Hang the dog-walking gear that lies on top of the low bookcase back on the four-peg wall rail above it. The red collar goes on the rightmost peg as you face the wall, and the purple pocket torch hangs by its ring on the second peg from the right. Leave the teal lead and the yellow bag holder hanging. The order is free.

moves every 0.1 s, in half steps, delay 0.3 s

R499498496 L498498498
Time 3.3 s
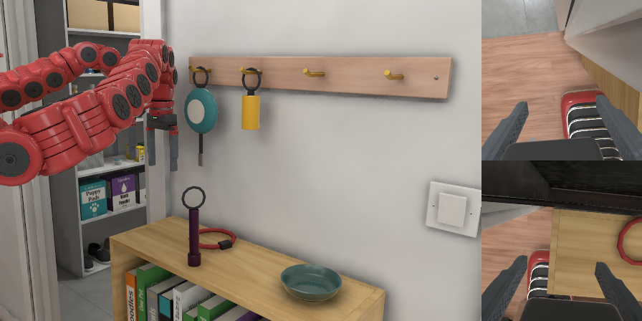C513 R449574539500600500575500434080e443512490 L413574576500600500575500434080e371512551

hold
Re501498504 L500498498e504496501
R498500498 L499498496e502494500
Re500490502 Le504490499
Re500488502 Le502488500
Re500484500 L498500498e504486501
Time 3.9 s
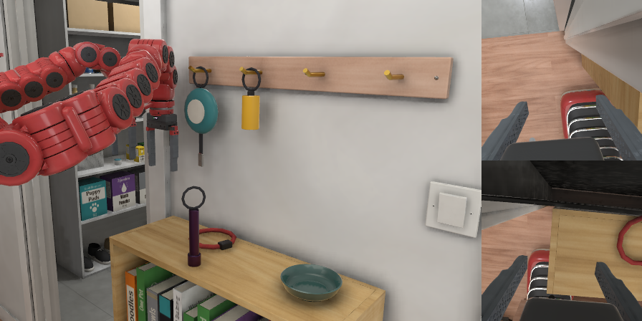C513 R449574539500600500575500434080e443512490 L414574576500600500575500434080e371512551

Re500482500 Le502482500
Re500480500 Le502480498
Re500480500 Le500478498
Re500478500 Le502478500
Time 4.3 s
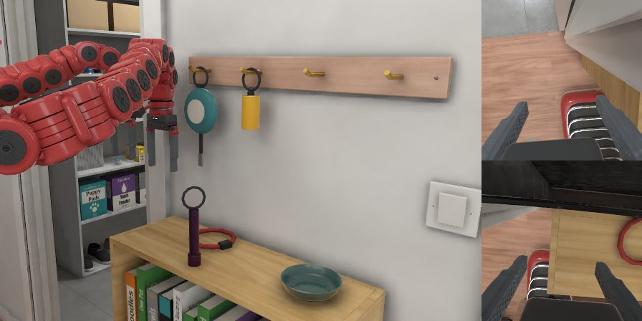C513 R449574539500600499575500434080e443510490 L413574576500600500575500434080e371510551

Re498474502 Le504476499
Re498474502 L497498496e504476499
Re498474502 Le504474499
Re498474502 Le504474499
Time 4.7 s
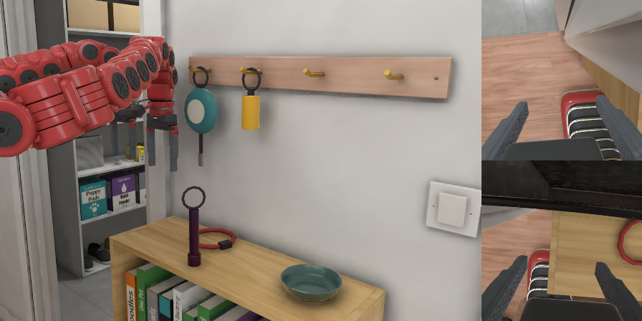C513 R449574539500600499575500434080e442505490 L413575576500600500575500434080e371505551

Re499476504 Le506474499
Re499476504 Le506476499
Re499474506 Le508474499
R499498496e499476506 L497496496e506476499
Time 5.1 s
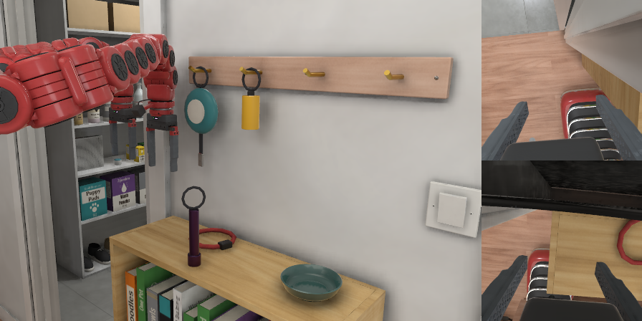C513 R449574539500600500575500434080e442501490 L413574576500600500575500434080e371501550

R500496498e499482504 L500494498e506480501
Re501488504 Le506488501
hold
hold
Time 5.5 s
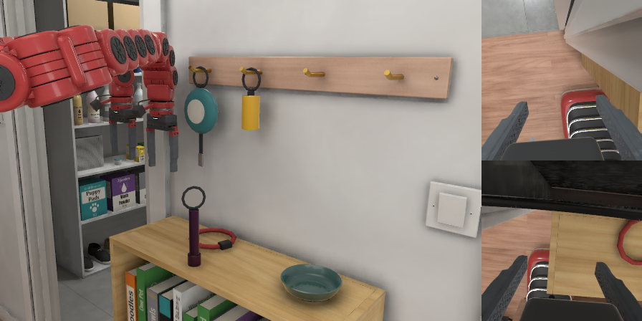C513 R449574539500600500575500434080e441496491 L414574576500600500575500434080e371497550

hold
hold
hold
Re503512504 Le505498503
Re505520503
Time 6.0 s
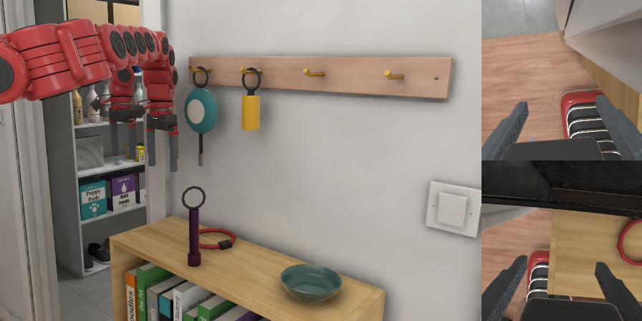C513 R449574539500600500575500434080e441496490 L414574576500600500575500434080e371496550

Re502528502 Le505498503
R500498498502500500460e500530502 Le507498503
R500508500504498497460e494550499 Le507500503
R503514504505498495460e484566498 Le507498503
R502514514509496493473e463584508
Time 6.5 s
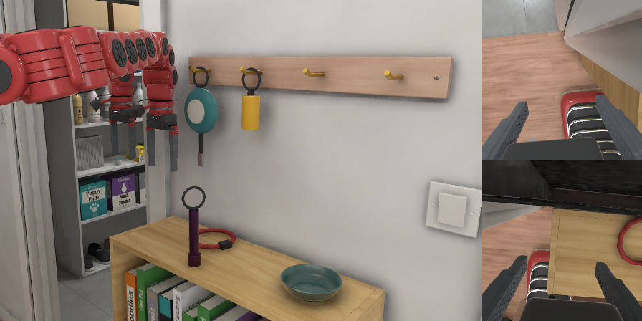C513 R449574539500600500575500434080e441498490 L414574576500600500575500434080e371496550

R505516507507500493500e444592517
R503524495505502495500e442584515
R504528487504504497500e451566509
R505524493503502495500e464542505
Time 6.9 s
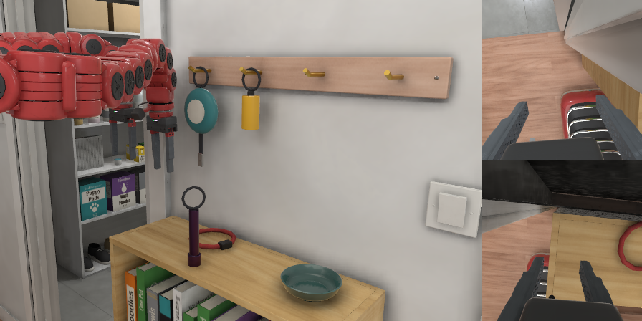C513 R450576540502600503576500435036e439508489 L414574576500600500575500434080e372495550

R506520497503500495500e471534508
R506520501505500493500e467534509
R509540503513502490500e444556506
R510566502518506485500e417580502
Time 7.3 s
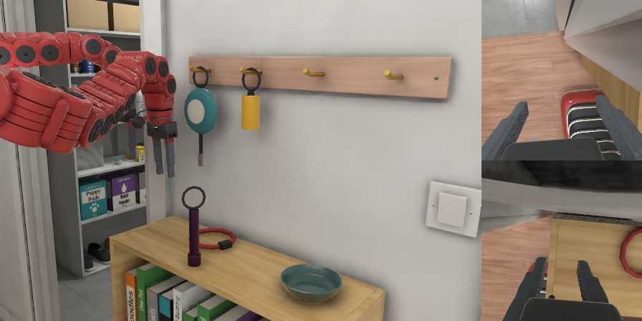C513 R451581540505600507575501434036e428522491 L413574576500600500575500434080e372495550

R519580493521508481500e402598496
R525586476523510476500e401608487 Le505498503
R536578454524508474500e413608471 Le505498503
R545562435524506474500e428596452
